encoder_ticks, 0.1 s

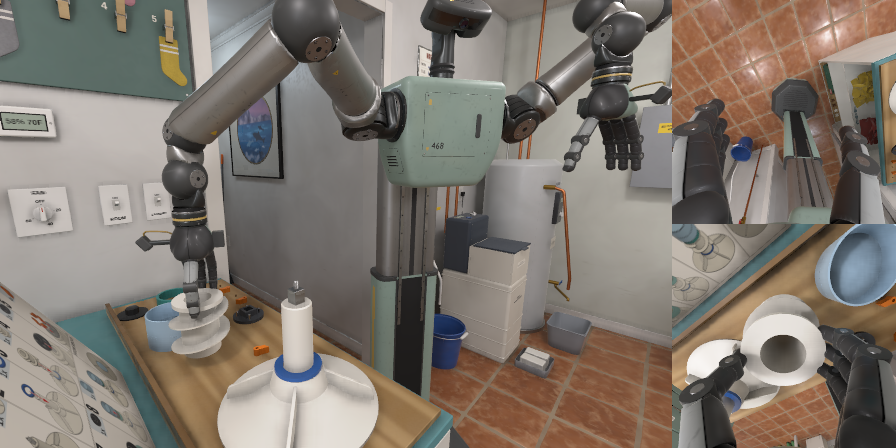R joints 110 30 110 108 57 8 -45, 217 -638 160, 0 0 -100, -100 3 0, 82, tips 0 -51 145, 23 45 147, 0 49 146, -23 42 146. L joints 144 37 -115 131 -69 38 -88, 382 152 412, 0 0 -100, 0 -100 0, 126, tips 0 76 145, 23 -74 147, 0 -74 147, -23 -74 147. Torso joints 919. Base. Camera 856 -541 425, -94 28 -20, 28 96 -1
3296,2384,3298,3281,2694,2133,1531,82,0,-51,145,23,45,147,0,49,146,-23,42,146,3691,2466,743,3541,1262,2484,1050,126,0,76,145,23,-74,147,0,-74,147,-23,-74,147,919,0,0,2048

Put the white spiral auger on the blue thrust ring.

3298,2331,3258,3321,2736,2139,1379,67,0,-20,141,23,26,145,0,32,146,-23,25,144,3690,2466,743,3541,1262,2484,1050,126,0,76,145,23,-74,147,0,-74,147,-23,-74,147,919,0,0,2048
